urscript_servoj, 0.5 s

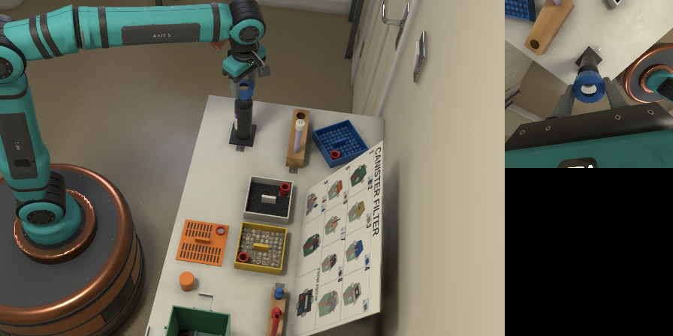R joints 2 2 93 0 85 -125, 678 -25 203, 0 0 -100, -84 -54 0, 52. Camera 424 -1009 1294, 16 55 -82, 97 -24 3
servoj([0.0424, 0.0333, 1.6253, 0.0037, 1.4806, -2.1862])
rq_move(133)

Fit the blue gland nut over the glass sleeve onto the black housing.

servoj([0.0403, 0.0347, 1.6373, 0.0047, 1.4660, -2.1839])
rq_move(157)
